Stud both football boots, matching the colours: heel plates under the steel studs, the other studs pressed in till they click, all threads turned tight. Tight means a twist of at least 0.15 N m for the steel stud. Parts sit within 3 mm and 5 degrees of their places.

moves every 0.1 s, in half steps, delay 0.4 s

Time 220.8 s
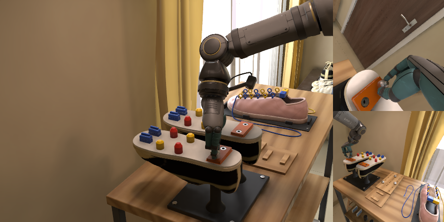C525 R519606426500600501464501407009t512524604i513553605m506537554e599538432

R503498504502608501500
R504498502501602503500i502481493
R502498501500600500500t502514495
R502500501502608501500
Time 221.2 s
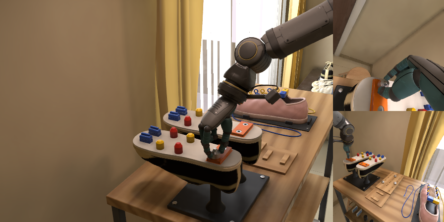C525 R520606426501600500408501461008t512526604i513554606m506538553e612528424

R501498503503622499500e475526403
R501498503504638500500
R500496504506648501500
R501496503507652499500
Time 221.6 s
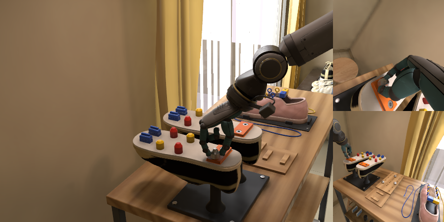C525 R520606426501600499402501518007t513527604i514555606m506538552e617526416

R501496503505652498500
R502498501503652499500
R502498501503650499500t503517494
R503498499503632499500t501510498i500490497
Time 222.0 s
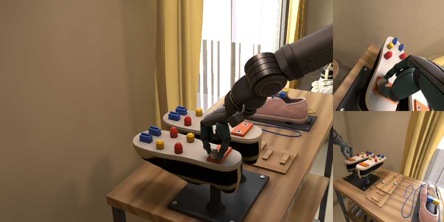C525 R520606426501600497436502577008t514526604i515554606m506538552e612531401

R503500499501594498500t500501500i500499500
R502498501501534498500t500499500i500501500
R502498501500460500500t501499500i501502500
R502498501500402500500t501498500i501502500
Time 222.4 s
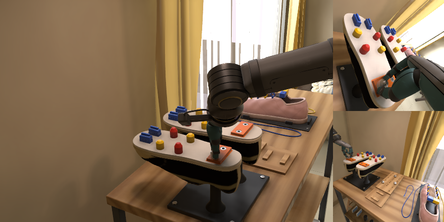C525 R519606427500600499513501599008t513524604i515552605m506538552e596546392

R502498501500366500500t501498500i501503500
R504498502500350500500t500497500i500503500
R502500501500346500500
R503502499500344500500
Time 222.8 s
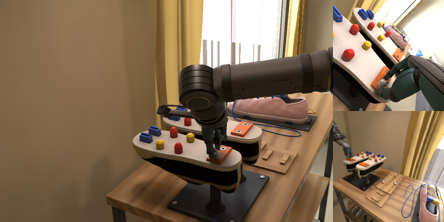C525 R519606427500600500544500590011t513522604i515554606m506538552e588554395

R502502496500346500500i499501500m500499504
R501502498500352500500t499500500i498501500m500498506
R500498500499368502500i498501500m500500506
R501496503499382502500t499500500m500500505
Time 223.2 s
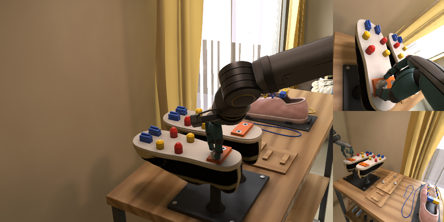C525 R520606427500600500472500596015t514520604i515558606m506538552e605538394

R500494504501392503500m500500504
R499494506501396503500
R497496505499396502500
R496496503497386501500i500500499
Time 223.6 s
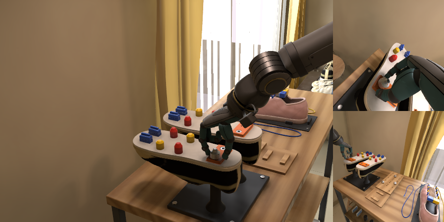C525 R520607426502600499411502546016t513519604i514559606m506537558e615528409

R497496501497372501500
R497496501496356503500e427542556
R497496501496348503500
R499498502495346502500
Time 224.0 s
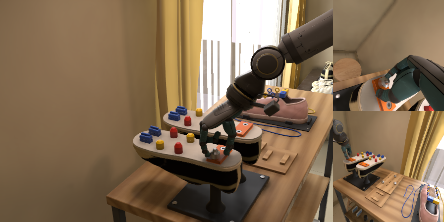C525 R520606426501600501400502491016t513519604i513560606m506537561e616527420

R501500503497346501500m500500501
R502500505498346499500t500505500i500497500
R502500505498346499500
R503500504499372497500
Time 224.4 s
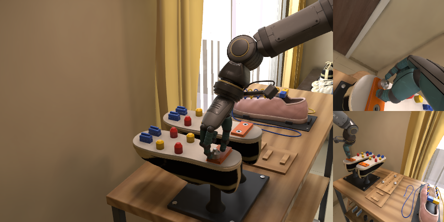C525 R520606426501600501431501427016t513519604i513559605m506537561e606532429

R503500504498416499500t500504500i500497500
R504500502t500499500
Ri500497501
Rt500501500i500501501
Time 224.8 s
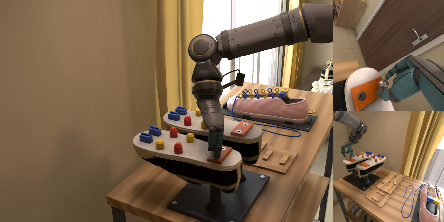C525 R519606426500600500508500400012t513522604i513558605m506537562e590547435

Rt500508498i500495498m500500499
R501498503500504500500t501517495i501487495m500500497
R502498501500516500500t502521493i503482493
R502498501502532501500m500500497
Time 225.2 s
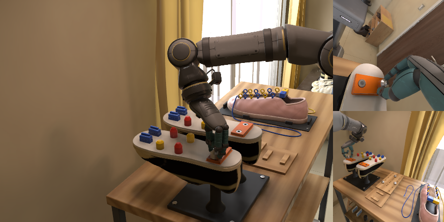C525 R520606426500600500543500410011t513523605i513556605m506537562e582558435

R500498500502556501500m500500497
R500498500500580500500
R500498500500608500500m500500497e575404490
R502498501500630500500
